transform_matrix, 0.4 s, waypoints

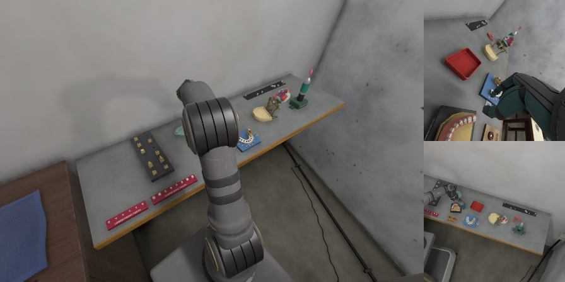R 409 -264 82, -10 2 -99, -32 -95 2, 13, tips 12 22 104, 13 57 106, 5 37 62. Base. Head -39 48. Camera 1 109 608, 52 -43 -74, -63 -78 0
matrix: 0.943 -0.317 -0.104 0.409 -0.317 -0.948 0.016 -0.264 -0.103 0.018 -0.994 0.082; gripper: 0.013; thumb: 0.012 0.022 0.104; index: 0.013 0.057 0.106; middle: 0.005 0.037 0.062
base: 0.000 0.000 0.000
head: -0.682 0.830

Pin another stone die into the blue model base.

matrix: 0.982 -0.182 0.046 0.511 -0.181 -0.983 -0.026 -0.103 0.050 0.017 -0.999 0.084; gripper: 0.014; thumb: 0.013 0.021 0.104; index: 0.012 0.057 0.106
